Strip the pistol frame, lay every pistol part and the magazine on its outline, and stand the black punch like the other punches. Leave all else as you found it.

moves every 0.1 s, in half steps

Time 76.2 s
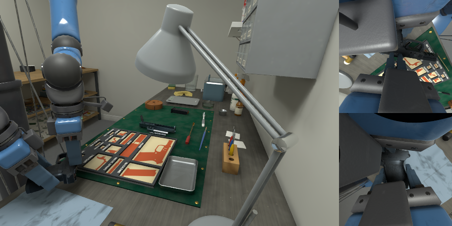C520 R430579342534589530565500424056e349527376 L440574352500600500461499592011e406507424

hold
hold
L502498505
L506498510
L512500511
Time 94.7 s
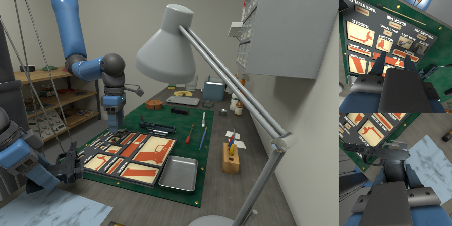C520 R430579342535589530565500424056e348527376 L452575405500600500505500600052e396525461

L488484404499480502500
L489486402497480501500
L489490402498480499500
L489494402500480500500
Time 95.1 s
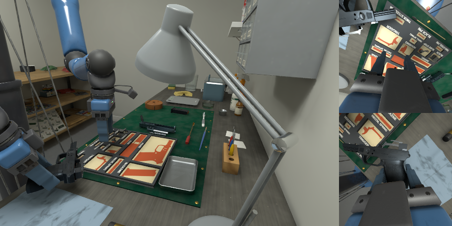C520 R430579342535589530565500424056e348527376 L449572383500600500489500599052e402521447

L489496402500480500500
L489500402498478499500
L488504404497476501500
L490504410497476501500
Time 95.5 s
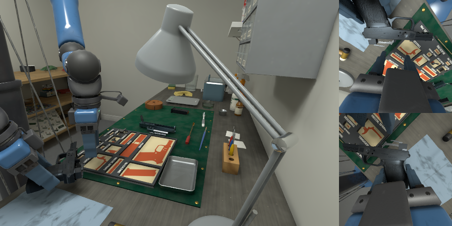C520 R430579342535589530565500424056e348527376 L447572361500600500472500596052e407511430

L493504427498480499500
L494504450498486499500
L497502476498492499500
R500498500
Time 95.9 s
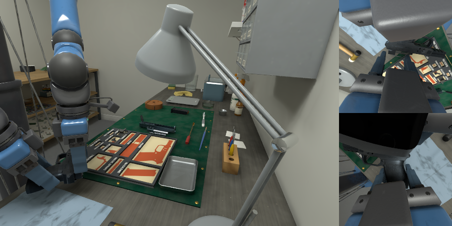C520 R430579342535589530565500424056e348527376 L446573349500600500461500592052e410503420

hold
hold
hold
hold
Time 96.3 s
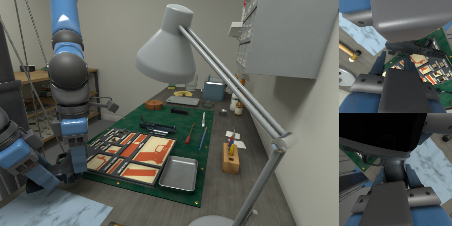C520 R430579342535589530565500424056e349527376 L446573349500600499461501592052e410503420

hold
hold
L500508500
L502518501
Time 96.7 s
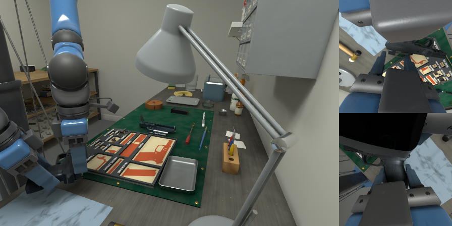C520 R430579342535589530565500424056e349527376 L446574349501600499461501592052e410503420

L502520501
L500518500
L500512500
hold
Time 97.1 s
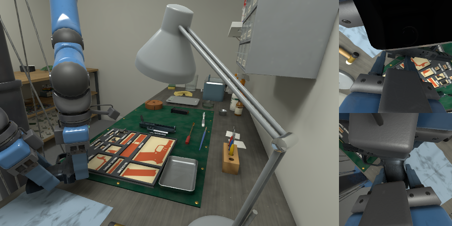C520 R430579342535589530565500424056e349527376 L446578349500600500461501592052e410502419

hold
L500498500500500500460
L497498501500500500460
L498498499500500500460
L500500500
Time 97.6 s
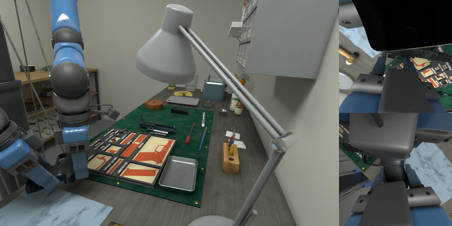C520 R430579342535589530565500424055e349527376 L446578349500600499461501592041e410502419

L500500500500500500460
hold
hold
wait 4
L505500503
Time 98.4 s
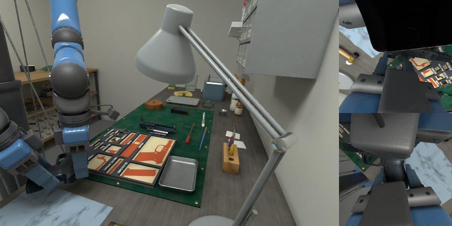C520 R430579342535589530565500424055e349527376 L446578349500600499461501592041e410501419

L509500505
L507498504
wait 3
L500500500500500500510
L500500500500500500508
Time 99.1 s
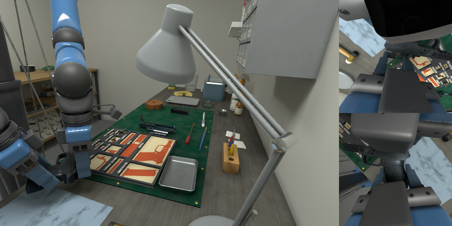C520 R430579342535589530565500424055e349527376 L447578349500600500461501592041e411501419

hold
hold
hold
hold
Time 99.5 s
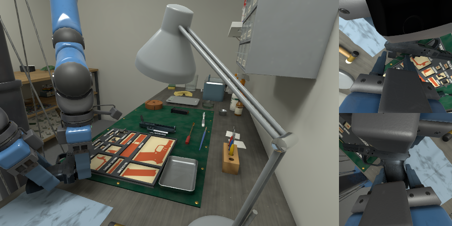C520 R430579342535589530565500424055e349527376 L447578349500600500461501592049e411501419

L499492502
L499480502
L496474507499500502500
L488478519497500505500
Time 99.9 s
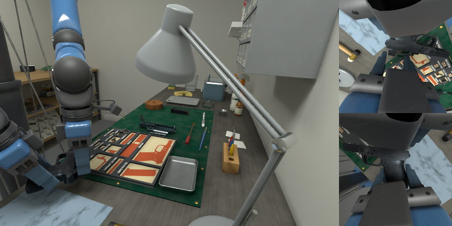C520 R430579342535589530565500424055e349527376 L447574350500600499461501592049e410503421

L481488533497500510500
L477496545495500513500
L475500544494500512483
L479502536495500511500
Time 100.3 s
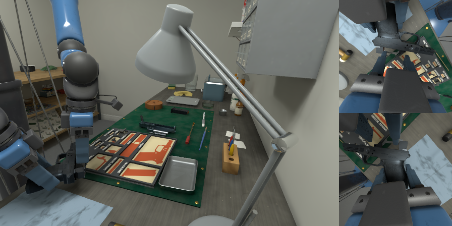C520 R430579342535589530565500424055e349527376 L442573358492600495461501592049e407511431

L485500524498500508500
L495500509500500504500
hold
hold
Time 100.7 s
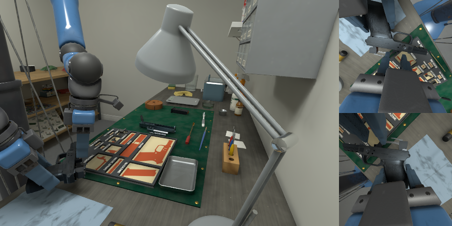C520 R430579342535589530565500424055e349527376 L441573361488599494461501592032e407513434

hold
hold
L497510501500502500500
L496522500
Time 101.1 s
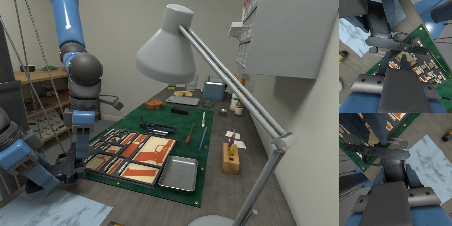C520 R430579342535589530565500424055e349527376 L440574361488599494462501592032e407513433

L496524498
L496520498
L496512498
hold
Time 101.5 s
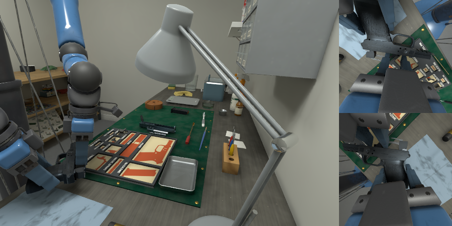C520 R430579342535589530565500424055e349527376 L440578361488599494462501592032e407513433

hold
L502498501500500500468
hold
L500500500
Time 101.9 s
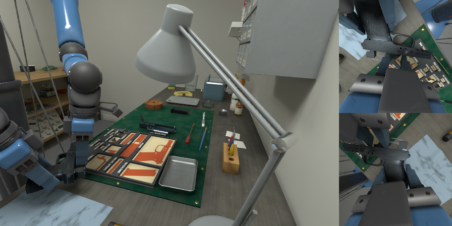C520 R430579342535589530565500424055e349527376 L440578361488599494462501592032e407513433

hold
hold
hold
hold
hold
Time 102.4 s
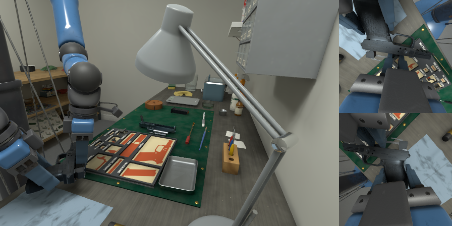C520 R430579342535589530565500424055e349527376 L440578361488599494462500592019e407513433

L509500505
L519500507
L529500513
L536498521
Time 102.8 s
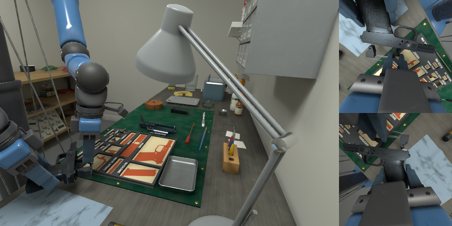C520 R430579342535589530565500424055e349527376 L445579363488599494462500592019e408512433

L538496544501496498500
L532496568502490496500
L531498585504488497500
L534498596504486497500
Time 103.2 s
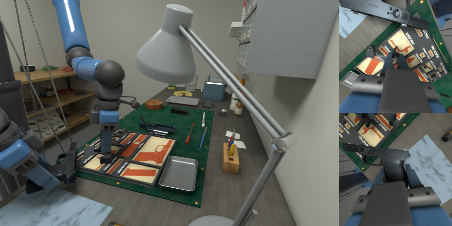C520 R430579342535589530565500424055e349527376 L452578379490599495455500589019e408517442

L538498598503486495500
R501500503 L536498597503486495500
R514500512500506500500 L536496597505486496500
R529500526500514500500 L537496595505488496500
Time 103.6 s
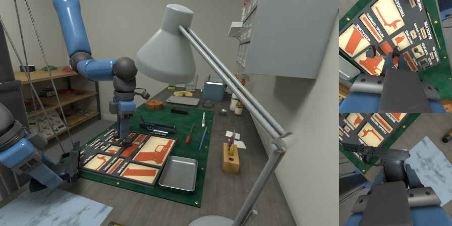C520 R432579344536589529563500422055e348527376 L461577401494600496446500584019e405522455

R548498542500520500500 L537498595505488496500
R562498554500524500500 L536498597505486496500
R570500561501524498500 L536496597505486496500
R574500562501522498500 L536498597505486496500
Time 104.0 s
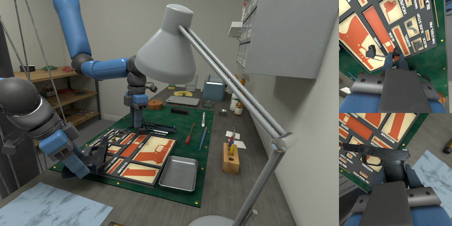C520 R446580356540589522548500412055e348527374 L469577422497600498437500578019e402524463

R574500562501522498500 L537498595505486496500
R572502561503522499500 L535498590504488497500
R572504561503522499500 L528496573502490496500
R574504562500522500500 L519498550502492496500
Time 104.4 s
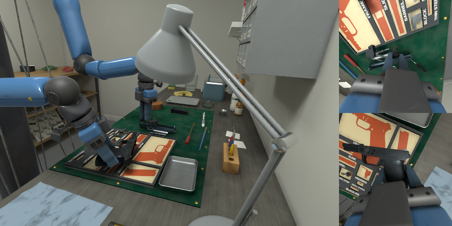C520 R462581370543589515532500405055e356528371 L475576440500600500430500572019e401525468

R572504561500522500500 L510500525
R570508561501522498500
R569512558501524498500
R566514556500524500500
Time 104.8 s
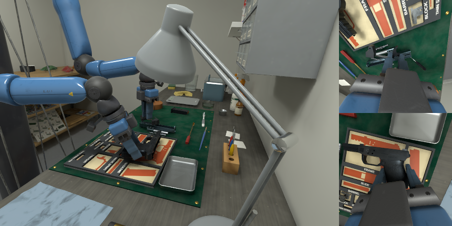C520 R478584384545589507515500401055e370526372 L476576442500600500430500571019e401525469

R551512544500520500500
R536508530501514498500
R517502515503508499500
R503498504
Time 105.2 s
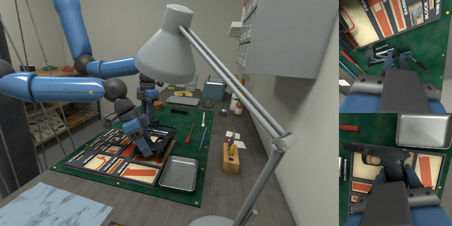C520 R485585389546589503505501400055e379524375 L476576442500600500430500571019e401525469

hold
hold
hold
hold
